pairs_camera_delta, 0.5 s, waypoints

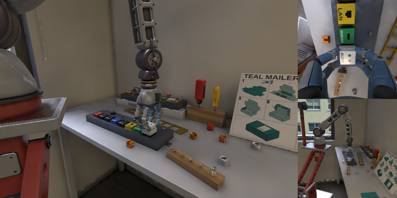R 1 103 583, 1 97 26, 60 -21 77, 33, tips 18 -23 146, 18 26 146, -18 25 146, -18 -24 145. Camera 324, -1 -97 -25

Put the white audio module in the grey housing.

position x=+0 y=+10 z=+2 rotation rx=+0.0 ry=+0.5 rz=+0.1 grip=-15 thumb thumb_x=+0 thumb_y=+26 thumb_z=-12 index index_x=+0 index_y=-39 index_z=-18 middle middle_x=+0 middle_y=-36 middle_z=-17 ring ring_x=+0 ring_y=+33 ring_z=-14
